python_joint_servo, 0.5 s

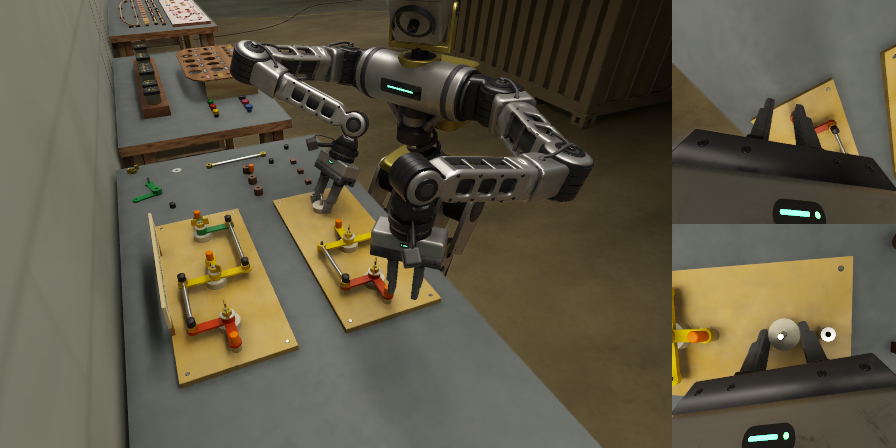R joints 103 14 -113 131 -114 86 134, 339 -51 890, 46 -11 -88, -24 -97 0, 40. L joints 87 49 -76 78 -95 100 50, 521 319 966, 1 0 -100, 38 -92 0, 28. Torso joints 375. Base. Camera 1008 621 1496, -60 -56 -58, -68 74 -1
right.servo_j([1.797, 0.246, -1.966, 2.283, -1.998, 1.499, 2.340])
right.gripper.move(0.040)
left.servo_j([1.518, 0.856, -1.329, 1.354, -1.652, 1.753, 0.879])
left.gripper.move(0.028)
torso.move(0.375)
base.move(0.000, 0.000, 0.000)

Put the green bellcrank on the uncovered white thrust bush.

right.servo_j([1.816, 0.255, -1.941, 2.290, -1.968, 1.508, 2.328])
right.gripper.move(0.055)
